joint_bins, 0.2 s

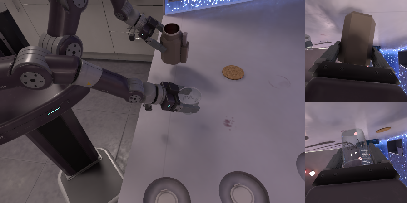R joints -66 70 8 51 3 -12 -2, 366 489 111, 38 80 -46, -90 43 1, 77. L joints 113 36 4 124 -84 -50 10, 66 612 152, 61 53 -60, -57 81 13, 92. Torso joints 838. Camera 693 122 683, -55 34 -76, 59 81 -6

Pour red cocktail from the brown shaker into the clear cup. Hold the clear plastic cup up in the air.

123 117 132 138 128 125 129 197 105 121 132 131 144 131 109 221 128
